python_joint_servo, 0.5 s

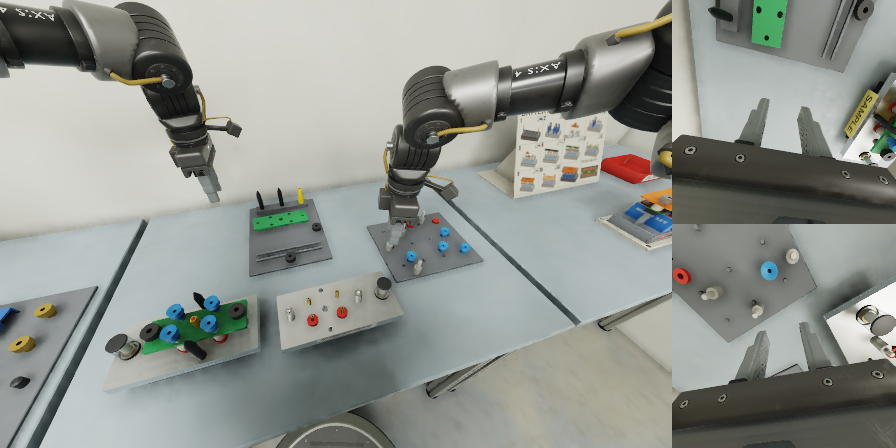R joints 123 15 -117 103 -66 27 90, 509 -125 976, -1 0 -100, -100 6 1, 38. L joints 132 26 -134 87 -70 39 -109, 570 300 1043, 0 0 -100, -96 -29 0, 36. Torso joints 650. Base. Head 1 43. Camera 133 1 1351, 73 1 -68, 2 -100 0
right.servo_j([2.139, 0.260, -2.036, 1.796, -1.146, 0.473, 1.566])
right.gripper.move(0.038)
left.servo_j([2.312, 0.448, -2.335, 1.527, -1.216, 0.673, -1.905])
left.gripper.move(0.036)
torso.move(0.650)
base.move(0.000, 0.000, 0.000)
head.move(0.020, 0.751)

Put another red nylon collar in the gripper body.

right.servo_j([2.069, 0.240, -2.232, 1.357, -1.149, 0.580, 1.097])
left.servo_j([2.311, 0.447, -2.336, 1.525, -1.217, 0.675, -1.907])
head.move(0.017, 0.750)
